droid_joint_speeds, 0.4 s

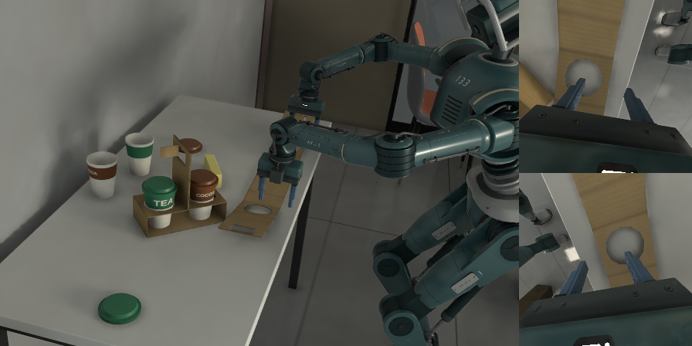R joints 81 49 -92 91 -93 77 -35, 498 -250 59, 1 8 -100, 97 -23 -1, 67. L joints 83 32 -93 71 90 -77 116, 563 185 61, 1 -9 -100, -98 22 -3, 71. Torso joints 336. Base. Camera 579 1605 900, 2 -88 -48, -99 -7 9

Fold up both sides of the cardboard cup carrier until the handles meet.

[0.05, 0.34, 0.22, -0.16, 0.33, -0.01, 0.52, 0.16, 0.06, 0.57, 0.16, 0.33, 0.15, 0.27, -1.25, 0.16, -0.002, 0.000, 0.000, 0.000]
